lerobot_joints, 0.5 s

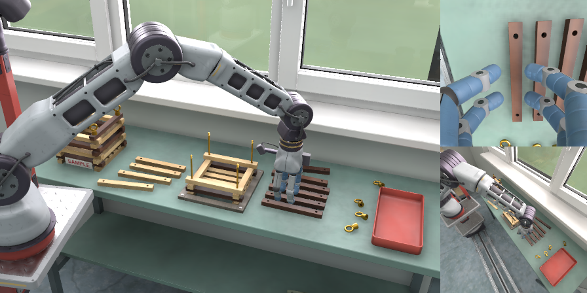R joints -24 51 74 1 55 -54, 941 278 779, 0 1 -100, 21 98 1, 25, tips 19 -21 146, 18 20 146, -18 20 147, -18 -20 147. Torso joints 296. Base. Camera 932 -828 1584, -13 85 -52, 99 16 0
{"j1.pos": -23.7, "j2.pos": 50.9, "j3.pos": 74.1, "j4.pos": 0.6, "j5.pos": 54.7, "j6.pos": -54.5, "grip.pos": 20, "thumb_x.pos": 18.6, "thumb_y.pos": -21.0, "thumb_z.pos": 146.4, "index_x.pos": 18.4, "index_y.pos": 20.2, "index_z.pos": 146.3, "middle_x.pos": -18.4, "middle_y.pos": 20.3, "middle_z.pos": 146.6, "ring_x.pos": -18.4, "ring_y.pos": -20.5, "ring_z.pos": 146.8, "t1.pos": 296.1, "forward.pos": 0.0, "left.pos": 0.0, "turn_left.pos": 0.0}

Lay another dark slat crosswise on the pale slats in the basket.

{"j1.pos": -24.0, "j2.pos": 53.7, "j3.pos": 74.6, "j4.pos": 0.0, "j5.pos": 51.6, "j6.pos": -53.8, "grip.pos": 20, "thumb_x.pos": 18.6, "thumb_y.pos": -20.6, "thumb_z.pos": 145.8, "index_x.pos": 18.4, "index_y.pos": 19.6, "index_z.pos": 146.4, "middle_x.pos": -18.4, "middle_y.pos": 20.6, "middle_z.pos": 146.7, "ring_x.pos": -18.4, "ring_y.pos": -20.8, "ring_z.pos": 146.9, "t1.pos": 296.0, "forward.pos": 0.2, "left.pos": -0.1, "turn_left.pos": 0.0}
